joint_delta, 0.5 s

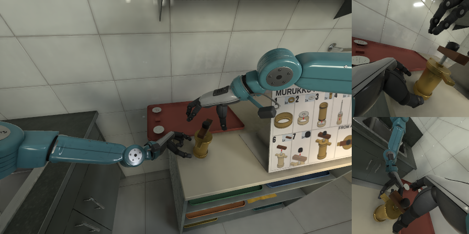R joints 133 61 -113 123 100 -46 2, 472 -168 174, 10 2 -99, 53 85 7, 96, tips 15 -12 123, 24 104 125, 6 106 125. L joints 97 18 -122 99 139 22 24, 486 -120 33, -23 -88 -42, -97 25 0, 44, tips 15 -6 124, 15 -88 126, 6 -43 74. Torso joints 232. Base. Head -10 40. Camera 184 -15 455, 75 -13 -64, -17 -98 0

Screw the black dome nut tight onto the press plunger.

R422513570436678470126500t500500501i500502500m500500500 L507585561525443406534499t500500500i501500500m500500500
